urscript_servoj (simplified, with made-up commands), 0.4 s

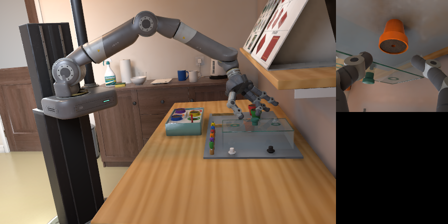R joints -47 59 4 63 -64 68 -10, 664 455 91, 50 -28 -82, 44 90 -3, 61, tips 0 -43 176, 30 123 159, 0 41 178, -30 124 157. Torso joints 703. Base. Camera 1184 -564 422, -67 69 -26, 73 68 -9
servoj([-0.8170, 1.0315, 0.0640, 1.1025, -1.1150, 1.1948, -0.1736])
rq_move(152)
set_thumb([0.000, -0.043, 0.176])
set_index([0.030, 0.123, 0.159])
set_middle([0.000, 0.041, 0.178])
set_ring([-0.030, 0.124, 0.157])
set_torso([0.703])
set_base([0.000, 0.000, 0.0000])

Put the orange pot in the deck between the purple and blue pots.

servoj([-0.8185, 1.0368, 0.0624, 1.1048, -1.1172, 1.1845, -0.1619])
set_index([0.030, 0.125, 0.157])
set_middle([0.000, 0.042, 0.178])
set_ring([-0.030, 0.124, 0.158])
set_base([0.000, 0.000, -0.0002])
